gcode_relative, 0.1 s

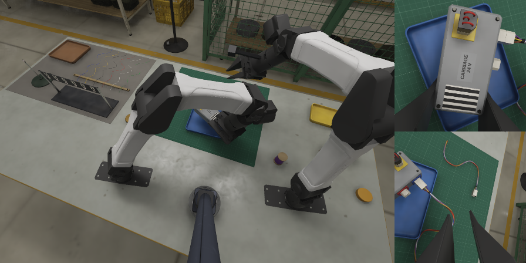R 426 -34 183, 29 55 -78, 84 25 49, 26. L 301 -2 66, 32 26 -91, 77 -63 9, 56. Camera -93 10 627, 50 7 -86, 14 -99 0

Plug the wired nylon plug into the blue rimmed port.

T2 G91 G1 X2.2 Y-4.2 Z-6.0 A-0.9 B1.1 C3.5 S45.6
